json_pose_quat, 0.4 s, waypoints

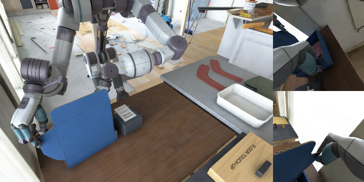R 637 -581 230, 26 3 -96, 58 -80 13, 0, tips 20 46 153, 24 73 156, 8 54 91. L 483 -299 63, 24 5 -97, -20 98 0, 0, tips 21 -42 153, 25 -67 155, 9 -56 79. Base. Camera 1116 -518 736, -63 47 -61, 58 82 3
{"right": {"position": [0.637, -0.581, 0.230], "rotation": [0.028, 0.940, 0.312, 0.131], "gripper": 0.000, "thumb": [0.020, 0.046, 0.153], "index": [0.024, 0.073, 0.156], "middle": [0.008, 0.054, 0.091]}, "left": {"position": [0.483, -0.299, 0.063], "rotation": [0.121, -0.098, 0.988, 0.012], "gripper": 0.000, "thumb": [0.021, -0.042, 0.153], "index": [0.025, -0.067, 0.155], "middle": [0.009, -0.056, 0.079]}, "base": [0.000, 0.000, 0.000]}

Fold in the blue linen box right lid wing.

{"right": {"position": [0.629, -0.577, 0.229], "rotation": [0.031, 0.959, 0.240, 0.145], "thumb": [0.022, 0.046, 0.153], "index": [0.024, 0.071, 0.155]}, "left": {"position": [0.484, -0.298, 0.058], "rotation": [0.121, -0.098, 0.988, 0.013], "thumb": [0.025, -0.051, 0.151], "index": [0.027, -0.056, 0.152], "middle": [0.009, -0.056, 0.078]}}
